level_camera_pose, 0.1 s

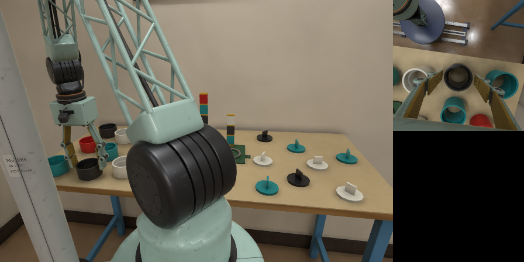R -417 452 792, 1 100 0, -98 1 17, 104. Base. Camera 1289, -1 39 92, 100 3 0
R396613448501600500402501517104 B500500500

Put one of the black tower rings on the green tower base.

R396614448500600500402500517070
